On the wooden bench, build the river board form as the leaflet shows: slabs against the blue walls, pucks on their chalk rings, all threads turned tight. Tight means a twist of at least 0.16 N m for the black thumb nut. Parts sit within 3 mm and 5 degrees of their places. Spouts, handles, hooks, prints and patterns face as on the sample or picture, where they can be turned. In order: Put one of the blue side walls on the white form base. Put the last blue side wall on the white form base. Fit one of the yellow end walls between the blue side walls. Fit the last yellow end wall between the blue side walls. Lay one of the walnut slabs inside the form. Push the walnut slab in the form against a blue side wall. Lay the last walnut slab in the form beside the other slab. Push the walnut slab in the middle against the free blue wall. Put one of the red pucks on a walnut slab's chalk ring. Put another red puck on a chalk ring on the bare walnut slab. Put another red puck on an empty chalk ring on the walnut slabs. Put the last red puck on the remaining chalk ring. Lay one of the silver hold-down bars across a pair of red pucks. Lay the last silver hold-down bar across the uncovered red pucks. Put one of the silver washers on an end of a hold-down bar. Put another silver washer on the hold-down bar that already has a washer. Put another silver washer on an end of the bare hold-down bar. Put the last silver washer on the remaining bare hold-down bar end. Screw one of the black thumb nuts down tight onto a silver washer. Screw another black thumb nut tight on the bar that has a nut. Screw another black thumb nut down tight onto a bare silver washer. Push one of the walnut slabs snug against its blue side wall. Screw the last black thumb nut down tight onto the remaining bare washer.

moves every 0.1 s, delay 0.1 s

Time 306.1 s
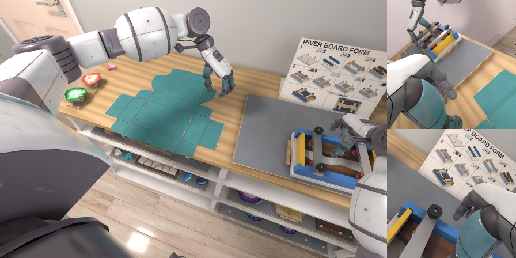C554 R632642344505599510530490595060t521503653i521612655m509555593e597643217 L526629396500600500416500554034t521469654i530415655m505415655e409572359

R500509500
R500514500
R500515500
R500515500
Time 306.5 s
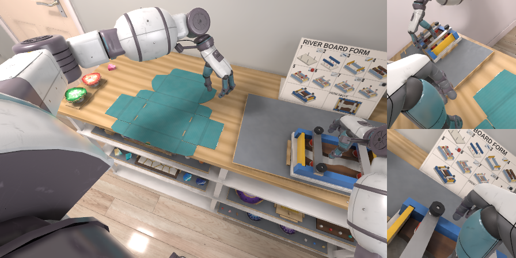C554 R632646344504600509530490595060t521503653i521612655m509555593e597643216 L526629396500600500416500554034t521469654i530415655m505415655e409572359

R500513499
R500510500
R500507500
hold
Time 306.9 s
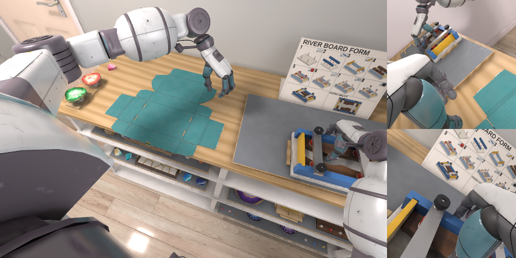C554 R632651344504600509530490595060t521503653i521612655m509555593e595644214 L526629396500600500416500554034t521469654i530415655m505415655e409572359

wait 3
Rt500501500i500499500
Rt500504500i500496500
hold
Rt500504500i500496500
Rt500504500i500496500
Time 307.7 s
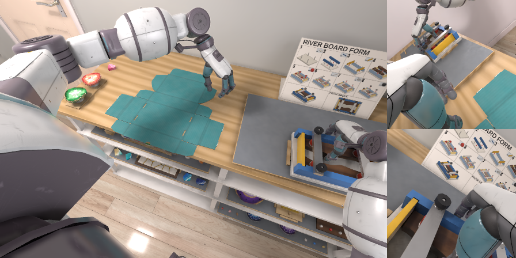C554 R632651344504600509530490595055t521506653i521609655m509555593e595645214 L526629396500600500416500554034t521469654i530415655m505415655e409572359

Rt500504500i500496500
Rt500504500i500495500
Rt500504500i500500499
Rt500504500i500501500
